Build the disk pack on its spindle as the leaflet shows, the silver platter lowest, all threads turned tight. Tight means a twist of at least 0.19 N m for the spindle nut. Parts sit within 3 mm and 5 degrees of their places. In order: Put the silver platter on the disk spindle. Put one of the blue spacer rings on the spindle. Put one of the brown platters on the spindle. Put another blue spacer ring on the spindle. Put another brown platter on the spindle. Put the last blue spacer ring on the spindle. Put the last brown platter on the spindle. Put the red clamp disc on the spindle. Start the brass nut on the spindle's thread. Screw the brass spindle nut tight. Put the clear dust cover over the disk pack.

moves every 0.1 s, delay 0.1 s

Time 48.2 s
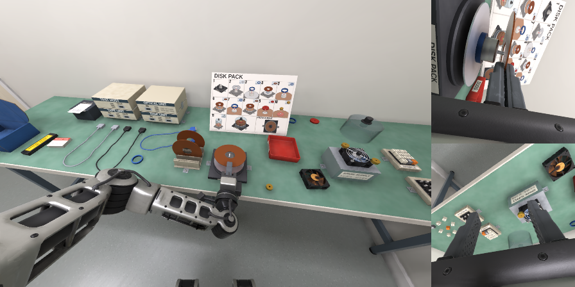C546 R631559278514596526413500548064e620519192 L516611332515509598501400509001e443577288 E500546

L499505499
L499506499
L500506500
L500506500
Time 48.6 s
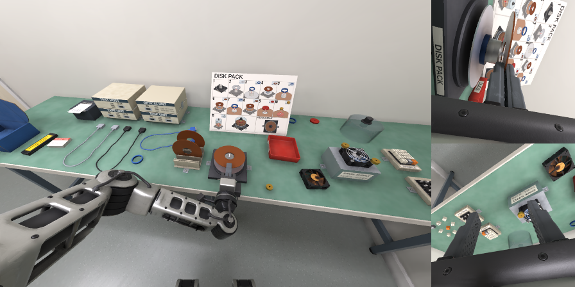C546 R631559278514596526413500548064e620519192 L516613332515509598501400509001e443578287 E500546

L500506500
L500506499
L500505499e503500501
L500506499
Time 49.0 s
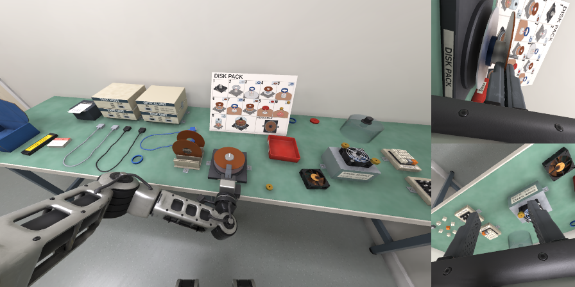C546 R631559278514596526413500548064e620519192 L516616332515509599501400509001e444579287 E500546

L500506499
L500506499
L500505499
hold
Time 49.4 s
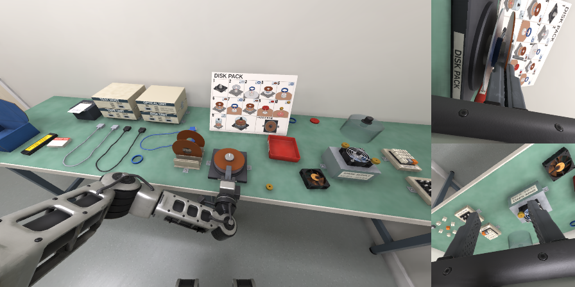C546 R631558278514596526413500548064e620519192 L516618332515509599501400509001e445579286 E500546

L500500499500500500500
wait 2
L500500499500500500510
L500500499500500500507
hold
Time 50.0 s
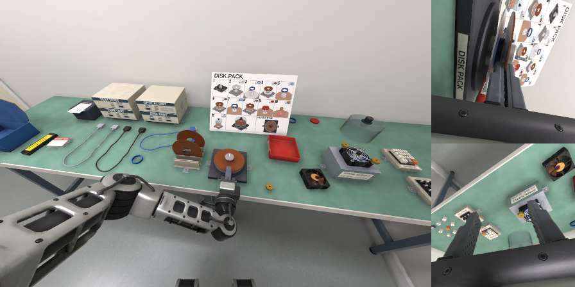C546 R631558278514596526413500548064e621519192 L516619332515509599501400509009e445579286 E500546

hold
L499500496
L497498487
L497490482
